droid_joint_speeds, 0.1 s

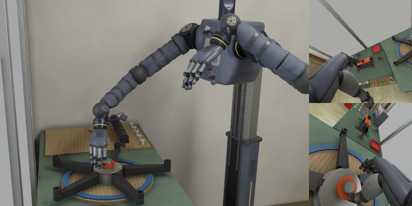R joints 53 17 -73 49 87 -41 -47, 624 -70 108, 0 0 -100, 47 88 0, 76, tips 19 -2 124, 21 89 125, 4 89 126, -12 90 122, -28 92 108. L joints 43 72 -13 130 71 -96 42, 440 330 509, 0 0 -100, -100 0 0, 96, tips 15 12 123, 21 -106 124, 4 -106 125, -13 -107 122, -28 -104 102. Torso joints 901. Base. Camera 1241 1353 796, -50 -82 -27, -86 52 2

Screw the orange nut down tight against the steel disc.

[-0.01, 0.36, -0.30, 0.56, -0.03, 0.20, 0.35, 0.25, -0.019, 0.025, 0.000, 0.000, 0.000, 0.000, 0.000, 0.000, 0.000, 0.000, 0.000, 0.000, 0.000, 0.000, 0.000, 0.00, 0.00, 0.00, 0.00, 0.00, -0.01, 0.00, 0.00, 0.000, 0.000, 0.000, 0.000, 0.000, 0.000, 0.000, 0.000, 0.000, 0.000, 0.000, 0.000, 0.000, 0.000, 0.000, 0.000, 0.000, 0.000, 0.00]
